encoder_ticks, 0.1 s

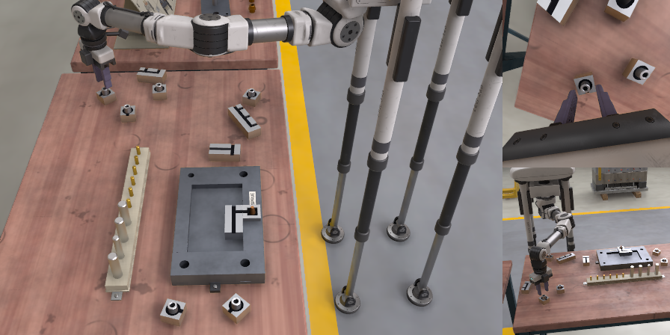R joints -23 98 99 57 -102 -87 -71, 903 -59 922, 0 0 -100, -61 79 0, 36. Torso joints 633. Base. Camera 562 1334 1895, -4 -71 -70, -100 7 -1
1786,3162,3174,2695,892,1059,1243,36,633,0,0,2048

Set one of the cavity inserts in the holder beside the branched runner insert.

1789,3159,3174,2692,895,1064,1242,36,633,0,0,2048
